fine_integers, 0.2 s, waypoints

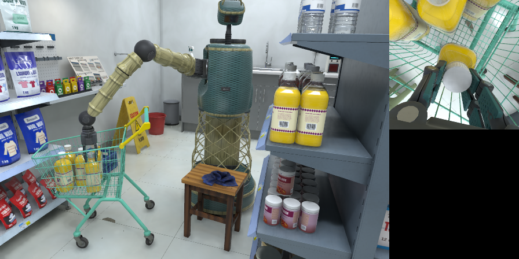R 647 -744 568, 0 1 -100, -40 92 1, 40. Base. Camera 2031 -23 1195, -95 -9 -29, -10 99 2
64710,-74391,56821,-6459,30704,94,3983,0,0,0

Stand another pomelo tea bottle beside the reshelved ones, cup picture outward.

64742,-74446,60531,-6481,30715,-62,3049,-2,1,2
